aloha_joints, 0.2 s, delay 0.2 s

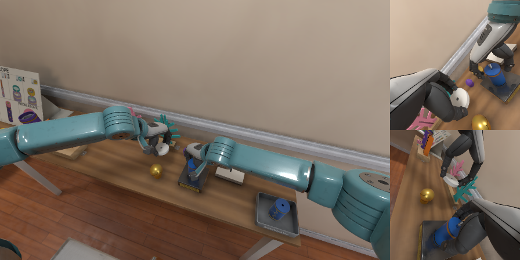R joints 70 2 -95 77 42 -46 45, 460 137 879, -2 7 -100, 69 72 4, 57, tips 15 11 124, 21 83 126, 4 83 125. L joints 49 64 -62 120 41 -60 47, 459 260 941, 0 0 -100, -98 22 0, 43, tips 16 -18 124, 21 -77 125, 4 -77 126. Torso joints 364. Base. Camera 127 25 1422, 67 21 -71, 31 -95 0
[0.853, 1.111, -1.076, 2.097, 0.710, -1.048, 0.822, 0.45, 0.016, -0.018, 0.124, 0.021, -0.077, 0.125, 0.004, -0.077, 0.126, 1.219, 0.038, -1.664, 1.351, 0.738, -0.799, 0.789, 0.59, 0.015, 0.011, 0.124, 0.021, 0.083, 0.126, 0.004, 0.083, 0.125, 0.364, 0.000, 0.000, 0.000]

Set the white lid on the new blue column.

[0.965, 0.979, -1.109, 2.110, 0.803, -1.119, 0.677, 0.30, 0.019, -0.056, 0.111, 0.020, -0.049, 0.118, 0.004, -0.063, 0.122, 0.948, 0.172, -1.458, 1.474, 0.350, -0.697, 1.206, 0.61, 0.015, 0.009, 0.124, 0.021, 0.084, 0.125, 0.004, 0.084, 0.125, 0.364, 0.000, 0.000, 0.000]
